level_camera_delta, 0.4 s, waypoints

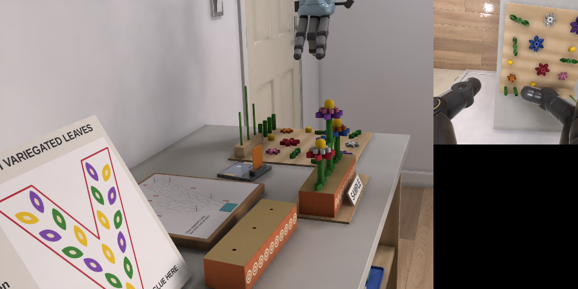R 283 200 1511, 0 100 -2, -39 -2 -92, 59, tips 0 -51 175, 30 120 161, 0 31 161, -30 120 161. Camera 442, -2 29 96, 100 7 0

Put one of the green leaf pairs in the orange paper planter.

R504533490501505500474t500518482i500504496m500491499r500504496
